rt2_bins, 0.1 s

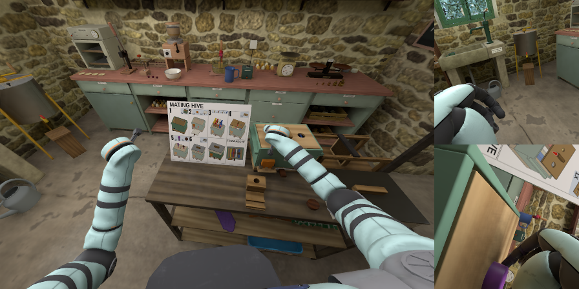R 615 -364 1077, 35 -74 -58, 90 43 -1, 20, tips 12 17 104, 12 61 105, 5 37 53. L 497 301 1135, 57 -5 -82, -19 -98 -7, 23, tips 14 -14 91, 14 -64 91, 5 -36 62. Base. Head -6 45. Camera 75 -9 1567, 70 -8 -71, -11 -99 0

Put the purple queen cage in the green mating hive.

0 128 128 128 128 128 128 184 128 127 128 128 128 128 128 128 128 128 128 128 128 128 128 180 128 128 128 128 128 128 128 128 128 128 128 128 128 128
